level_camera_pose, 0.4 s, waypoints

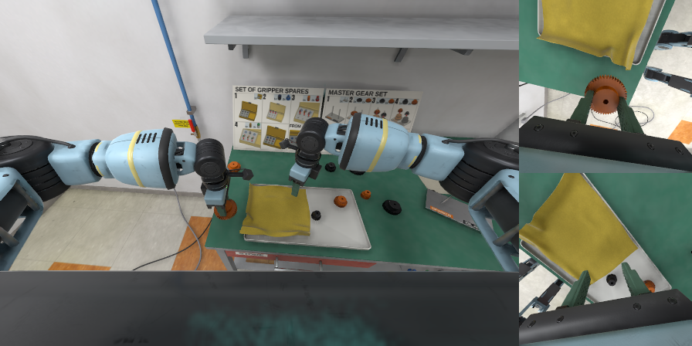R 135 471 356, 0 100 0, 55 0 84, 57. L -113 488 289, 1 100 -1, -3 -1 -100, 43. Base. Head 0 49. Camera 1420, 0 75 66, 100 0 0
R534618339500600500555500584057 L472622322501600499497499400043 B500500500 E500500

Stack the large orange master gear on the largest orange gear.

R532618348501600501586499551057 L471603322501600499510499400033 B500501501
